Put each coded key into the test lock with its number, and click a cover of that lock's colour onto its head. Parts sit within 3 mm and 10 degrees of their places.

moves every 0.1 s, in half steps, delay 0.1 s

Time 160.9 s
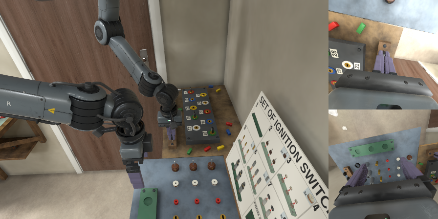C536 R473618343500600500501500600094e395523320 L493658413500600500400500502006e439555466

L519444538
L536466567e485492535
L546484584e484492523
L548496590e482494506
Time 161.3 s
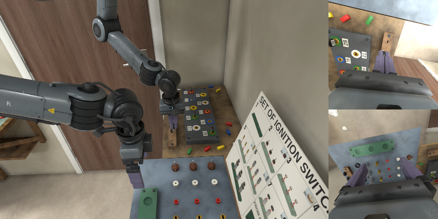C536 R473618343500600500501500600094e395523320 L498646421500600500400500502006e436553474

L546500590e486496495
L548500590e493498491
L548500590e501502486
L548502590e509506483
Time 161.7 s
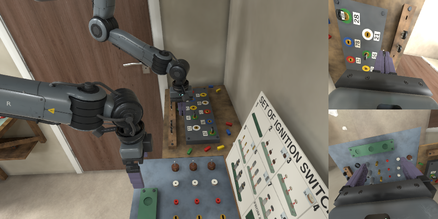C536 R473618343500600500501500600094e395523320 L508646441500600500400500502006e433552473

L548502590e519508482
L546502588e527510488
L539514573
L529524554
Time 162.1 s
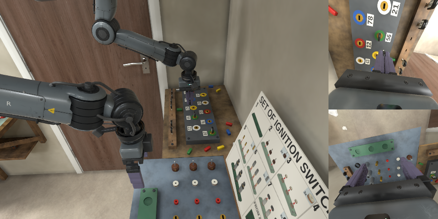C536 R473618343500600500501500600094e395523320 L519646461500600500400500502006e437554469

L516518527
hold
L500500502
hold
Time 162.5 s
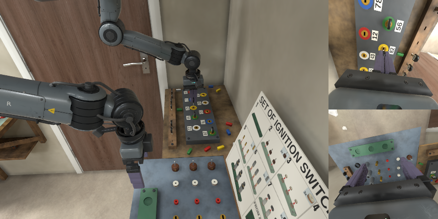C536 R473618343500600500501500600094e395523320 L523650469500600500400500502006e442556469

hold
hold
L498508500
L498518500
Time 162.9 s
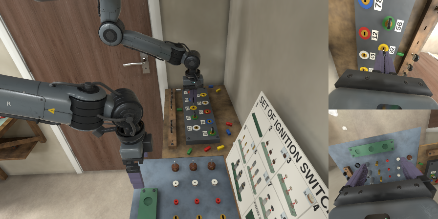C536 R473618343500600500501500600094e395524320 L523650469500600500400500502006e442556469

L498522500
L500524500
L498528500
L500526500
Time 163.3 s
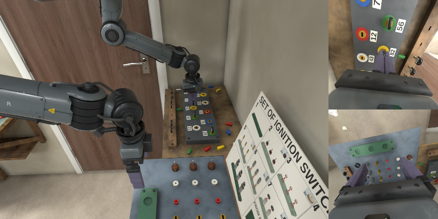C536 R473618343500600500501500600094e395524320 L523655469500600500400500502006e443556470

L498514500
hold
hold
L500502500500502500515
hold
